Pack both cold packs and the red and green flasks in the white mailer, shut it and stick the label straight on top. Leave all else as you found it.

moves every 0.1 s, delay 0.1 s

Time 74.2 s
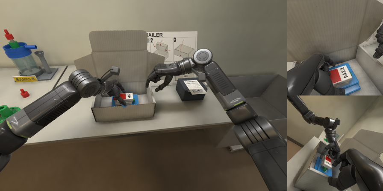C541 R511585365453588500412453499019t515523625i516571626m506543574r490540566l479539560e584581303 L478600365551586508515500401047t515496624i516411626m507456573r490459563l478461557e404579281 E492531

Lm500500501r500500502l500500502
Lr500500502
Lr500500502l501500502
hold
Lr500500501
hold
L499499499
R499499498 L498499499
hold
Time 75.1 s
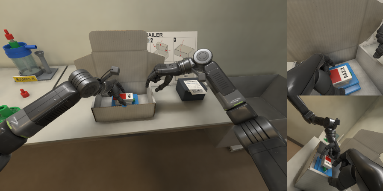C541 R511585365453588500412453499019t515523625i516571626m506543574r490540566l479539560e584581303 L478600365551586508515500401047t515496624i515411626m507456574r490459566l479461560e403579280 E492531

hold
hold
L500486498
L500472497e500484505
L502461493
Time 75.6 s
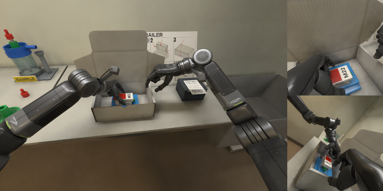C541 R511586364453588500412453499019t515523625i516571626m506543574r490540566l479539560e584581303 L478597364551585508515500401047t515496624i515411626m507456574r490459566l479461560e403576281 E492531

L503458489
L504456486
L504459485
L503473490
